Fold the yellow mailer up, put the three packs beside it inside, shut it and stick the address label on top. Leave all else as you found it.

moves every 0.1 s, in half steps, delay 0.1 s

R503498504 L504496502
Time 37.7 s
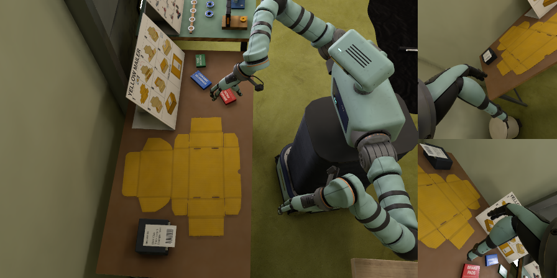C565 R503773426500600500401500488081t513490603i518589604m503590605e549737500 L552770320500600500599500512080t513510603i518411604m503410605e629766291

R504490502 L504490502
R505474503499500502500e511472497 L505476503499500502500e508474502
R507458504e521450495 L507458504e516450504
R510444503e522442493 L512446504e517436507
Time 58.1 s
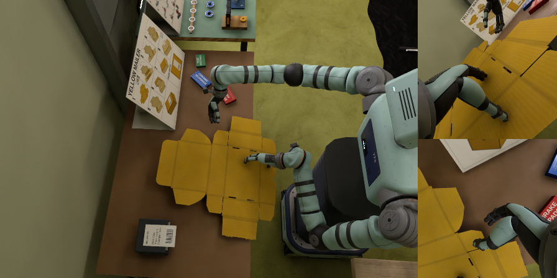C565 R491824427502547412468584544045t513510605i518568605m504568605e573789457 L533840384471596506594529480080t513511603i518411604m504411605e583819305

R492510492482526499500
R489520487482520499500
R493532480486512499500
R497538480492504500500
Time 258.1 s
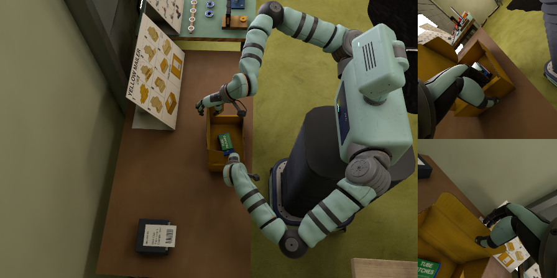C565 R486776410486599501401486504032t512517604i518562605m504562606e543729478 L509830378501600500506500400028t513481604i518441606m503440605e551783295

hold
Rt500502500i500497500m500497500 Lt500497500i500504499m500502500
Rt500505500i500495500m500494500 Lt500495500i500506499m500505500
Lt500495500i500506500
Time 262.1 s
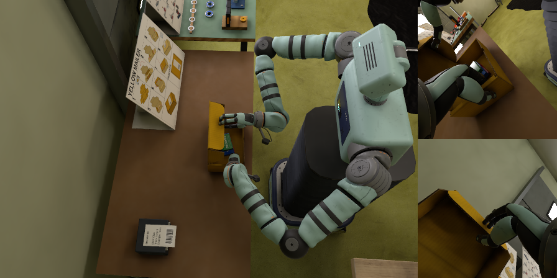C565 R500796408415552503448415502025t513521604i518559605m502559604e544772478 L509831378500600500506500400004t512469604i517454605m504452605e551782295

Ri500497500
Ri500497500
R502494502500502496500t500496500i500501500m500501501
R510468503499502484500t500490500i500508500m500508501e503502514
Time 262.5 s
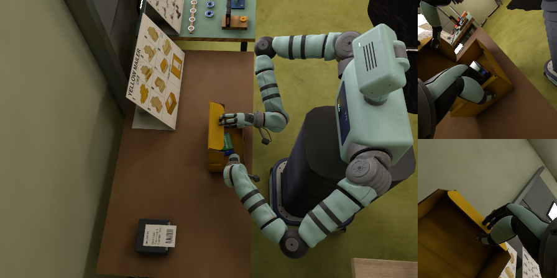C565 R500796408415553503447415502022t513522605i518557606m502557604e544772478 L509831378500600500506500400004t512469604i517454605m504452605e551782295

R516440503500500470500t500488499i500513499m500513500e503490520
R506430504499500466500i499512499m500512500e497468516
R492434505498498466500i500506499m502506500e493450515
R482448505493496464500i500501500m502500500e495444518
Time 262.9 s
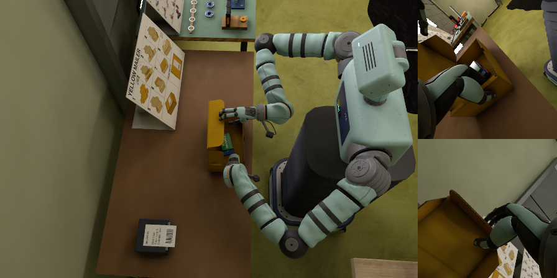C565 R501785409428570503430428503047t512511604i517570605m502570605e543766482 L509831378500600500506500400004t512469604i517454605m504452605e551783295

R477460508492496467500i500498500e500444522 Lt505472486
R471462510490494467500
R469462510488494467500
R469468508488494467500
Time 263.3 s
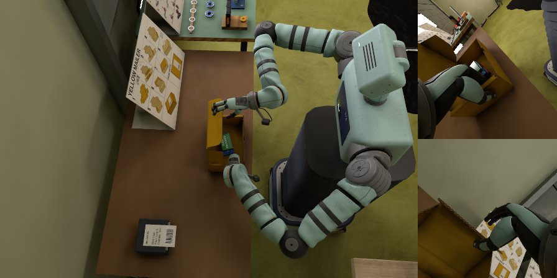C565 R496777410449586495414450504047t513510604i518569605m503569605e544755487 L509831378500600500506500400004t513469604i517454605m504452605e551782295

R471476508488494467500
R475484508488496467500
R480496507488498467500
R480504505488500467500
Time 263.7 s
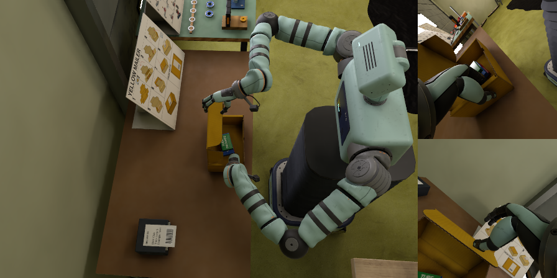C565 R490773411474595485403474504047t512510604i517569605m503569605e544750488 L509831378500600500506500400004t513469604i517454605m504452605e551782295

R480508505488500467500
R480510505488500467500
R482512505488500469500
R482512505488500469500
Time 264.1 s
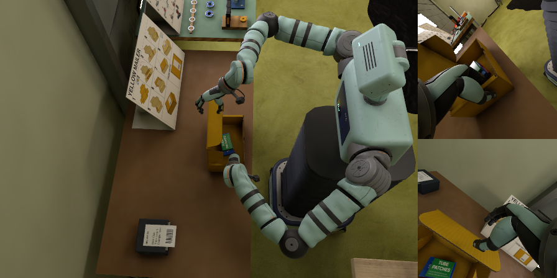C565 R486776412500597476400501506047t512510604i517569605m503569605e543751486 L509831378500600500506500400004t513469604i517454605m504452605e551782295

R482514505488500467500
R482514505488500467500
R484512505490500471500
R492506505495500484500
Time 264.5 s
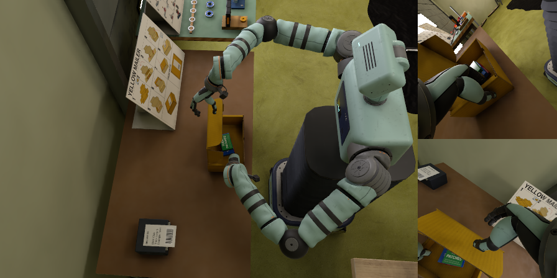C565 R483780412524591467404527504047t512510604i517569605m503569605e541752481 L509831378500600500506500400004t513469604i517454605m504452605e551782295

R500500502498500496500
hold
hold
Lt504480491i500513494m500508496
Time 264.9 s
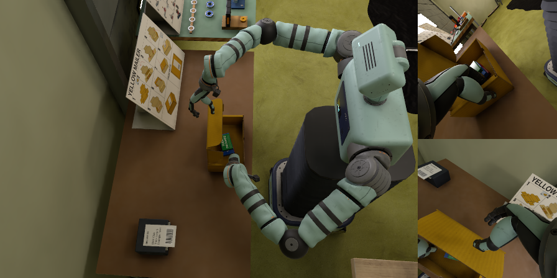C565 R482780413528589465405531503047t512510604i517569605m503569605e541752481 L509831378500600500506500400004t513469604i517454605m504452605e551782295

Lt501494498i500504499m500502499
Lt500501500i500499500m500499500
Lt500501500i499498500m500498500
Lt500501500i499498500m500498500
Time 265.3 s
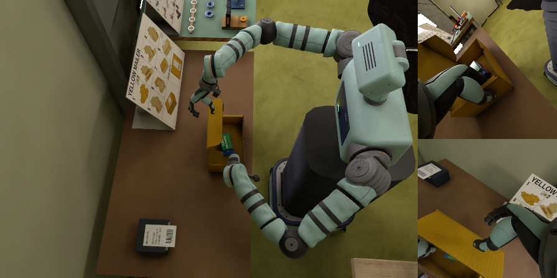C565 R482780413528589465405531503047t512510604i517569605m503569605e541752481 L509831378500600500506500400008t513472604i517452605m505450605e551782295

Lt500502500i499498500m500498500
Lt500506500i500493500m500494500
Lt500510500i501489500m500491500
Lt500507500i501491500m499493500
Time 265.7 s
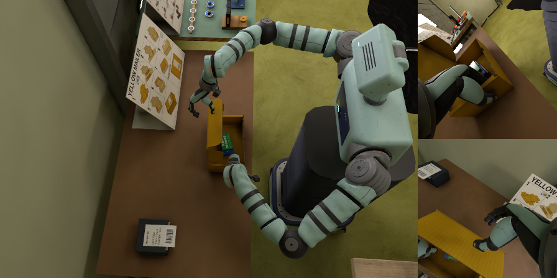C565 R482780413528589465405531503047t512510604i517569605m503569605e541752481 L509831378500600500506500400019t513477604i517445605m505445605e551783295

Lm499496500
hold
hold
R504500502 L502486500
R514512499500500494500 L502448498
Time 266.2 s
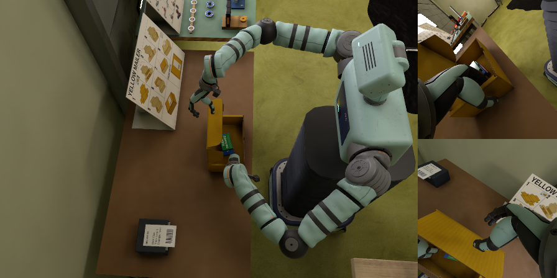C565 R482780413528589465405531503047t512510604i517569605m503569605e541752481 L509831378500600500507500400028t512481604i517440605m504441605e551782295

R522522498499502488500 L499414488502500502500t500504500i500497500m500496500
R524526500499502484500 L493418458506498502500t500509500i500491500m500491500
R522526500498500478500 L483440433512496499500t500514500i500486500m500486500
R516526499500500476500 L459464427516498501500t500517500i500483500m500483500
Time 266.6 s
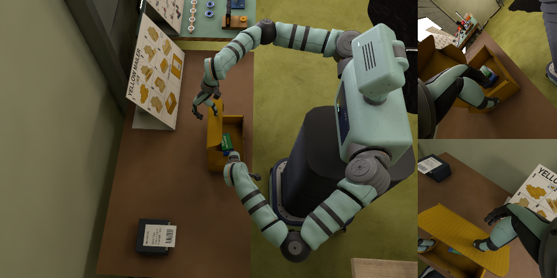C565 R486786412537586464409541504047t513509604i517569605m503569605e541754481 L508815372499600503508504400039t512486604i517435605m504434605e553773288

R512526499500500478500t500501501 L433486439518500501500t501516501i500483500m500482500
R512528499499500484500 L413504468516502501500t501516499i500488500m500484500
R516528501500500494500 L402514499514506501500i500493499
R522528504501500508500t501503500 L403518519514508501500i500495499
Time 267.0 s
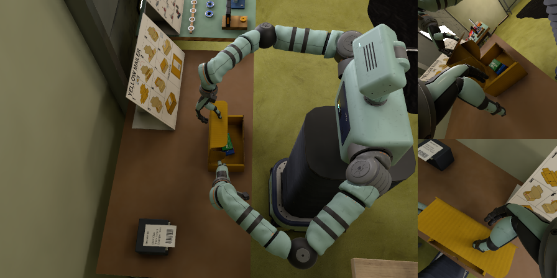C565 R489792412549579464416554504049t512507605i517569605m503569605e541757480 L492813361499599517507517402080t513507604i518414605m504413606e550777293

R528526504501500520500t501504500 L414522536512506503500
R532520502502500526500t500505500 L445528564506506504500
R534514499500500528500t499506500 L474532586502506502500
R534512500500500530500t499506500 L493532597500506502500
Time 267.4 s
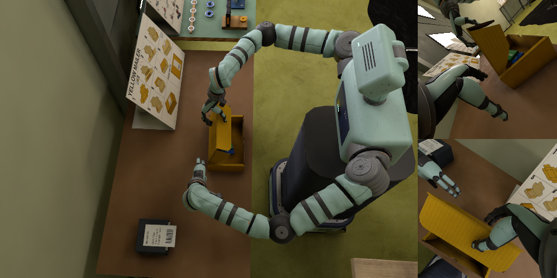C565 R495797412536586465409540504049t514507605i517569605m503569605e545761488 L476819372501597525501525403080t513510604i518412605m504411605e539780314

R532512500502500530500t498507500 L503532600500504502500
R530514498502498530500 L515534599500502502500
R530516498500498530500 L525530590
R528516500500500530500 L529522564
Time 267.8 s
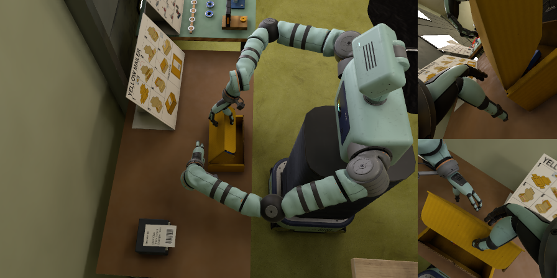C565 R501800412516592466402519504047t514510605i517569605m503569605e549765494 L477827393501597526498526403080t513510603i518412605m504411605e537785327

R528518500502500530500t497505499 L529514538
R528520498502500530500 L519506517
R526520498500500530500
R524522498500500530500m500499501 Lt500501500
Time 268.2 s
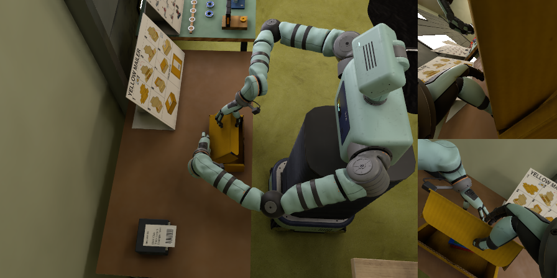C565 R506804412495594466400497504045t513511604i517569605m504570605e553772497 L481830400501597526498526403080t513510603i517412605m504411605e539787328

R524526500500500532500t497503500m500498501
R524526500500500532500 Li501498499
R522528498502500532500t497503500
R518528499502500532500 Li501497499
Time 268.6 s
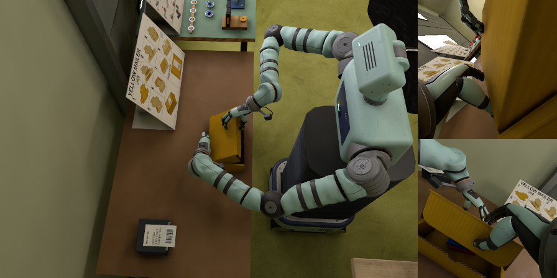C565 R510810411474591467404473504046t513511604i517569605m504570606e558783498 L481830400501597526498526403080t513511603i517413605m504411605e539787328

R518530499500500532500
R516532499501500534500t498503500m500497499 Li502496499
R514528499500500530500e522532500
R508514499499498518500e510514501
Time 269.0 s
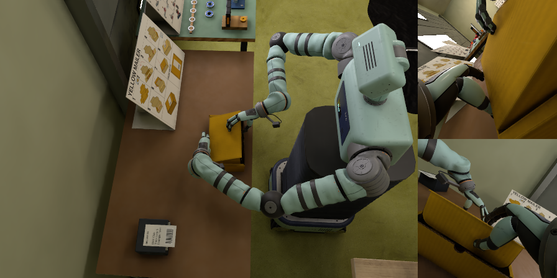C565 R513817411452582468413451504047t512510604i517569605m503569606e564793498 L481830400501597526498526403080t513511603i518411604m504411605e538787328

R504504500e502504500 Le496494500
R502498500500500502500
L504498500
R500498500t499504500
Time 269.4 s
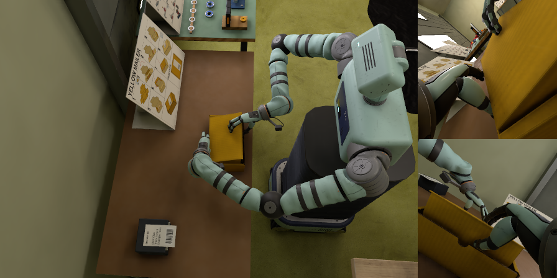C565 R513818411449580468415447504047t512510605i517569605m503569605e565793499 L481830400501597526498526403080t513511603i518410604m504411605e538786327

R500498500500500498500m500497500 L500490496
R502494500501500484500 L486468477i501500500
R502490498500500472500t500504500 L475446456
R502490498500500468500 L477442439i500501501
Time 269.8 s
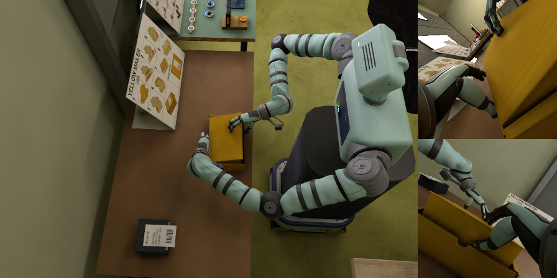C565 R514817411455583468411454504048t512509605i517569605m504570606e563792498 L479826397501597526498526403080t513511603i519409604m504411605e537783325

R504492498500502468500t501503499i500499500m500497499e478474496 L489448429i499501500
R504492498502502468500t501505499i500496500 L502454424
R506494498504500468500i500495500 L510458423500498500500t500497501i499503501m500503500
R508498497506500467500t501497500i500501500m500498500 L517466433498488500500t500491501i500506500m500509500
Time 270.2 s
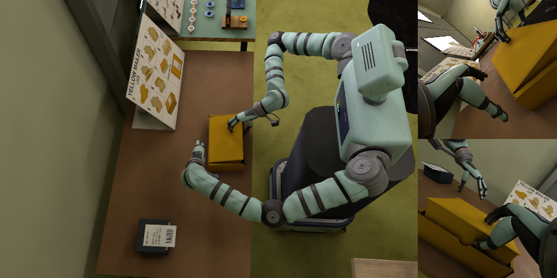C565 R514816411477592469403477504042t512514604i517566605m504570605e559786497 L477815381500597526498526403080t513511603i518414605m504411605e539779313

R508502497510502469500 L522474442496476498500t500489501i500510500m500512500
R512510497518502475500 L528480444498472498500t500488501i500510500m500512500
R514520495523500482500 L532484443498470498500t500489500i500510500m500512500e545484425
R512524495517500491500 L536484443498470498500t500489500i500511500m500512500
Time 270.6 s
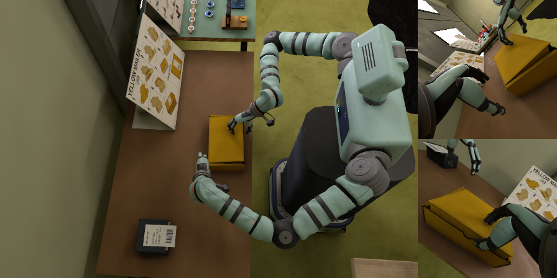C565 R517819411496598479400497504046t513511604i517568605m504569605e553783492 L481810368496597523516524404061t513498605i518425606m504424605e548776295

R510522499512500497500 L536482443498470498500t500490500i500510500m500512500
Rm499498501 L536482443498470498500t500489500i500509500m500505500
R504504502 L534484449498474498500t500497500m500505500
L520490472498486498500t500497500m500503500
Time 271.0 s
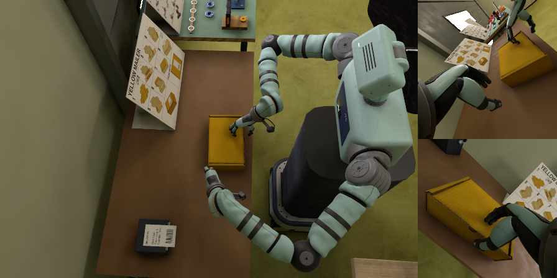C565 R518822410498599486400499504046t513510604i517568605m504570605e552783490 L489807354491598520538522410036t513485605i518437606m504436605e560770281

R502506502 Lt500500499i500502500m500501500
L500498502500500500500t500491498i500507498m500503499
Rm500497501 Lt500498500i500501500m500501500
Lt500495499i500503499m500503499
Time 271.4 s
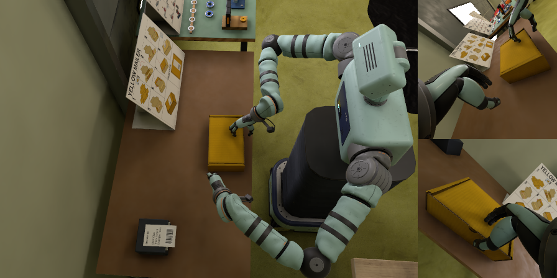C565 R518822410498599487400498504046t513510604i517568605m504569605e552783490 L490806352491598519542521412028t513481604i518443605m504439605e561770280

R502496504m499497501 L500496498500496500500t500502501i500497501m500500501
R497464510 L487494481502484504500
R487434515500498498500t500504500i500497500m500496500 L473492462502472506500m500499500
R485446517502484500500t500510500i500491500m501494499 L471492454504466506500i500499500
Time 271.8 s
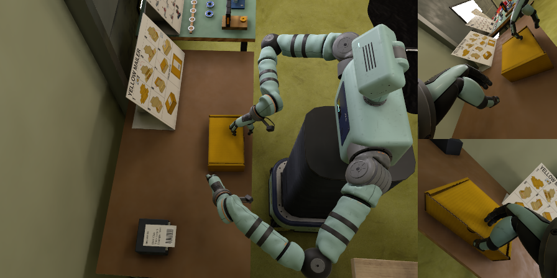C565 R517817411499599486400499503044t513510604i517568605m503566606e551778491 L488806349488597519549523416029t513482605i518440606m504440606e563769278

R485474517506470500500t500505500i500495500m501494499 L473492456505466508500
R483488519506466500500t500504500i500496500m500494499 L473492456505466508500
R480490522506466500500t500503500i500496500m500496500 L471492456505466508500
R476490526506464500500 L471494456503466508500
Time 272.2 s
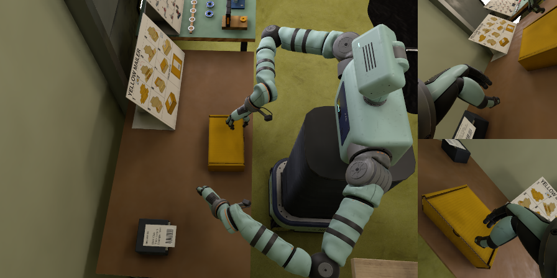C565 R513811415502600491402500482031t513517604i517561605m504559605e553774497 L480805338478596518568528433030t513483605i518440606m504439605e567766275

R474490528506464500500t500503500 L471494456503466508500
R474490528506464500500t500503500i500498500m500499500 L471492456505466508500
R476490528506464500500t501513497i500492498m500495499 L471492456505466508500
R476492526506464500500t500502500i500499500m500499500 L471492456505466508500
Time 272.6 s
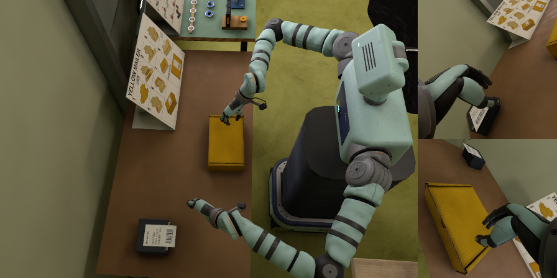C565 R507810421504600497411503455024t513521604i517557605m504557605e556771502 L473804327469594514582534453030t513483605i518440606m504439605e569766274

R478492526506464500500t500509498i500494499m500497499 L471492456503466508500
R482490523506464500500t499495501i500504501m500503500 L471494456503466508500
R484490523506464502500t499495501m500502501 L471494456503466508500
R486490527504464502500 L471492456505466508500
